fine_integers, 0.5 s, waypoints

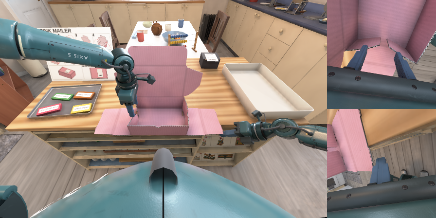R 392 -271 785, 33 60 -72, -1 -77 -64, 0. L 461 128 888, 0 2 -100, -100 3 0, 61. Base. Head 0 48. Camera 106 -1 1273, 67 0 -74, 0 -100 0
39222,-27139,78516,-24158,1605,-4093,0,46121,12769,88814,-21832,22401,136,6078,0,0,0,-12,8391

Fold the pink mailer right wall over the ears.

39680,-23806,86016,-24187,1715,-4127,0,45988,13006,87730,-21951,22523,511,6109,-9,-24,-1,-10,8390
